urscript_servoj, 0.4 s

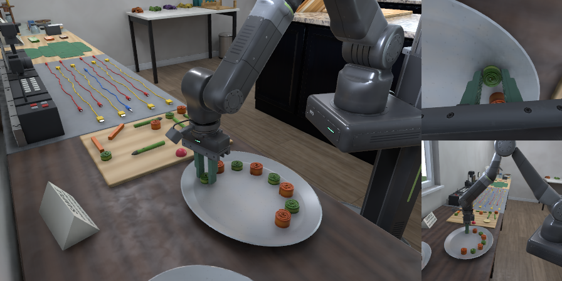R joints -28 56 83 0 41 -12, 559 186 24, 0 0 -100, 64 -77 0, 29. Torso joints 452. Camera 631 793 461, -12 -87 -49, -99 15 -2
servoj([-0.4812, 0.9782, 1.4508, -0.0073, 0.7109, -0.2117])
rq_move(189)
set_torso([0.452])

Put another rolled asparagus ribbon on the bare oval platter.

servoj([-0.4780, 0.9798, 1.4506, -0.0061, 0.7091, -0.2160])
rq_move(193)
